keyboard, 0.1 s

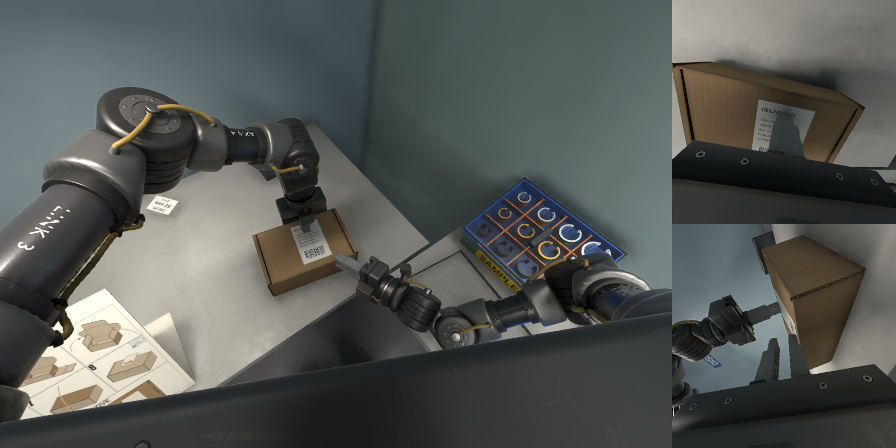R 12 653 311, -77 17 61, 8 98 -19, 14. L -82 663 416, 0 100 0, 93 0 38, 0. Base. Head -9 57. Camera 757, 0 84 54, 100 0 0

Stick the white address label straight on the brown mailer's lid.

R> d8 r11 s6 z40 L> d5 f1 s11
